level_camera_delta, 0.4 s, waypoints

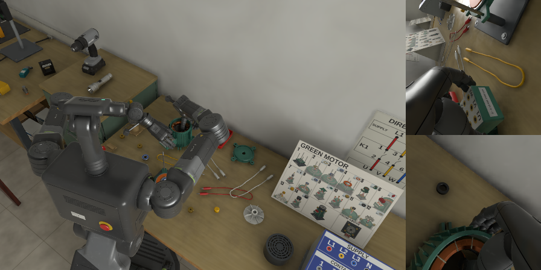R -20 1173 1077, -15 97 -20, 59 25 77, 47, tips 15 16 124, 21 78 126, 4 78 125, -12 79 122, -27 81 109. L -120 1158 979, 35 87 34, -70 0 72, 82, tips 15 2 125, 23 -96 126, 6 -95 125, -10 -40 66, -21 -39 60. Base. Camera 1225, 4 75 66, 100 -5 0

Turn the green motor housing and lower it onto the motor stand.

R500508500500500500499t500500500i500500500m500501500r500500500 L500505500501500499501t500500500m500500500r500500499l501500500 B500500500
